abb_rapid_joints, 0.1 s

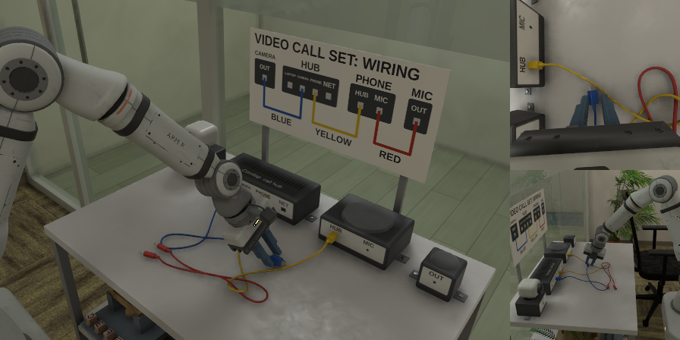R joints 21 20 117 -29 18 91, 565 -230 27, 37 -30 -88, -93 -12 -35, 21. Torso joints 336. Base. Camera -12 -707 668, 64 58 -50, 68 -73 1
MoveAbsJ [21.1,20.3,116.7,-28.7,18.0,90.7], vmax, fine, tool0;
g_MoveTo 21.3;
Set_torso [336.5];
Set_base [0.0,0.0,0.0];

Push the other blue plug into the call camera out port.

MoveAbsJ [20.9,21.2,115.9,-28.4,18.6,90.8], vmax, fine, tool0;
g_MoveTo 20.9;
Set_base [-0.1,0.0,0.0];
